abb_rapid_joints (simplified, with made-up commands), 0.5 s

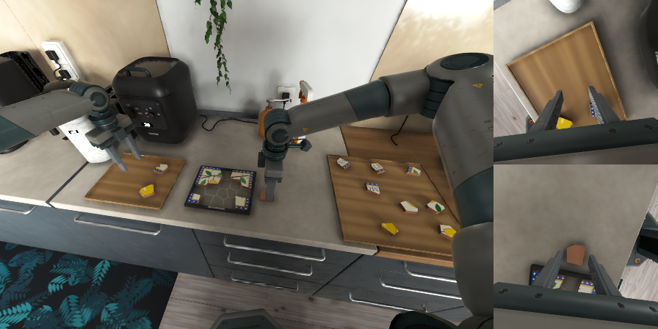R joints 99 32 -113 117 -91 70 4, 522 -125 48, 0 1 -100, -98 18 0, 56. L joints 86 48 -89 82 87 -87 94, 683 372 72, 0 0 -100, 86 -51 0, 56. Torso joints 759. Base. Head -6 46. Camera 137 -8 585, 69 -7 -72, -10 -99 0
T_ROB_R: MoveAbsJ [99.4,31.5,-113.2,116.5,-91.1,69.7,4.2], v10, fine, tool0;
T_ROB_R: g_MoveTo 56.2;
T_ROB_L: MoveAbsJ [85.9,47.8,-89.4,82.1,87.4,-86.9,93.8], v10, fine, tool0;
T_ROB_L: g_MoveTo 56.4;
Set_torso [758.8];
Set_base [0.0,0.0,0.0];
Set_head [-5.9,46.0];

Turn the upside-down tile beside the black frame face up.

T_ROB_R: MoveAbsJ [99.1,32.1,-113.7,116.7,-91.7,69.9,6.4], v20, fine, tool0;
Set_base [0.0,0.1,0.0];
Set_head [-5.8,46.0];
